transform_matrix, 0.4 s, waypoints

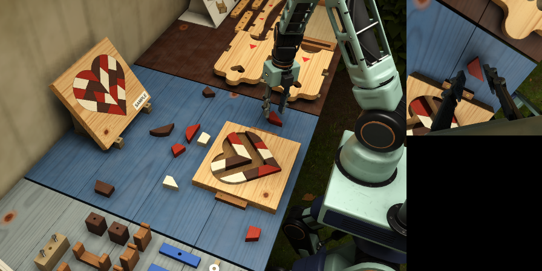R 323 -235 854, 0 1 -100, -71 -70 0, 44. Base. Camera 138 769 1735, 28 -64 -71, -91 -41 1
matrix: 0.705 -0.709 -0.003 0.323 -0.709 -0.705 0.006 -0.235 -0.006 -0.002 -1.000 0.854; gripper: 0.044
base: 0.000 0.000 0.000

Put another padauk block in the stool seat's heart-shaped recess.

matrix: 0.689 -0.724 -0.002 0.322 -0.724 -0.689 0.005 -0.235 -0.005 -0.002 -1.000 0.838
